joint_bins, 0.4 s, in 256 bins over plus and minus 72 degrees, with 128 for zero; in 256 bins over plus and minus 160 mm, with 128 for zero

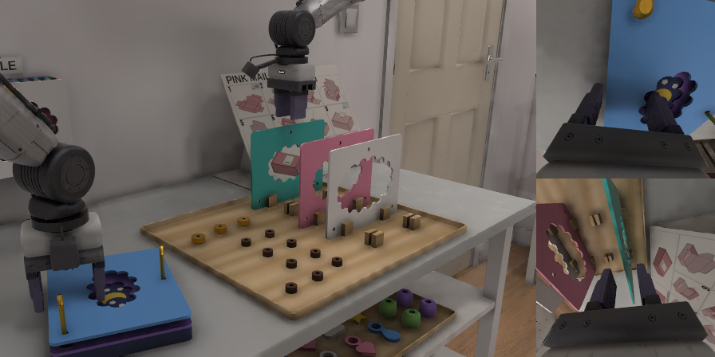R joints -1 61 -77 125 12 -65 1, 108 -273 202, 0 0 -100, 98 -21 0, 34. L joints 4 50 -89 90 6 -40 53, 81 311 41, 1 0 -100, -53 -85 0, 66. Torso joints 689. Base. Camera -508 675 400, 55 -78 -29, -81 -58 0

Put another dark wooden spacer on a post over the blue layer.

128 128 128 128 128 128 128 92 127 140 130 152 128 116 128 86 128 128 128 128
